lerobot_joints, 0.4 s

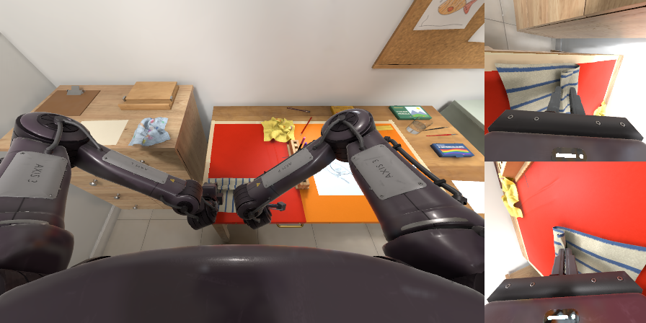R joints 81 4 -129 109 -76 -67 118, 415 -46 779, 74 0 -68, -68 0 -74, 2. L joints 84 32 -135 123 -30 -72 66, 404 112 786, 70 -2 -71, 71 0 70, 16. Torso joints 710. Base. Head 0 56. Camera 126 1 1409, 56 0 -83, 0 -100 0
{"right_j1.pos": 80.5, "right_j2.pos": 4.5, "right_j3.pos": -129.2, "right_j4.pos": 109.3, "right_j5.pos": -76.0, "right_j6.pos": -67.0, "right_j7.pos": 117.6, "right_grip.pos": 2, "left_j1.pos": 83.9, "left_j2.pos": 31.6, "left_j3.pos": -134.7, "left_j4.pos": 123.4, "left_j5.pos": -29.6, "left_j6.pos": -72.3, "left_j7.pos": 66.2, "left_grip.pos": 15, "t1.pos": 710.3, "forward.pos": 0.0, "left.pos": 0.0, "turn_left.pos": 0.0, "pan.pos": 0.0, "tilt.pos": 56.0}

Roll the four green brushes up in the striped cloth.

{"right_j1.pos": 80.5, "right_j2.pos": 4.5, "right_j3.pos": -129.2, "right_j4.pos": 109.3, "right_j5.pos": -76.1, "right_j6.pos": -67.0, "right_j7.pos": 117.6, "right_grip.pos": 3, "left_j1.pos": 87.3, "left_j2.pos": 38.3, "left_j3.pos": -130.2, "left_j4.pos": 127.6, "left_j5.pos": -35.6, "left_j6.pos": -60.6, "left_j7.pos": 66.2, "left_grip.pos": 36, "t1.pos": 710.1, "forward.pos": 0.0, "left.pos": 0.3, "turn_left.pos": 0.0, "pan.pos": -0.1, "tilt.pos": 56.0}
